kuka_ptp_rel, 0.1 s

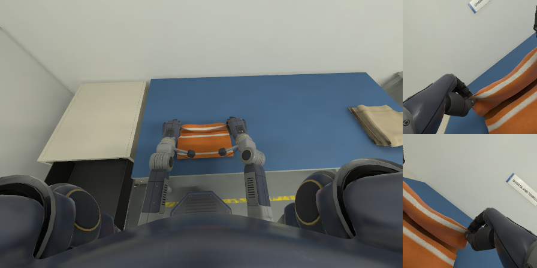R joints 24 -21 -19 110 28 -22 -37, 469 -160 325, 57 7 -82, 81 9 58, 0, tips 19 47 121, 16 61 126, 4 55 125, -12 50 122, -27 52 109. L joints 32 -24 -39 109 -7 -17 -9, 468 91 326, 57 -7 -82, -81 10 -58, 0, tips 18 -47 121, 16 -61 126, 3 -53 124, -12 -50 122, -28 -52 110. Torso joints 648. Base. Head -3 60. Camera 98 -3 904, 49 -3 -87, -5 -100 0

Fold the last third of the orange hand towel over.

R: PTP_REL {A1 -6.05, A2 -1.59, A3 4.43, A4 -0.57, A5 6.26, A6 3.70, A7 -4.50}
L: PTP_REL {A1 -3.87, A2 -1.26, A3 3.59, A4 -0.52, A5 1.63, A6 3.59, A7 -0.90}
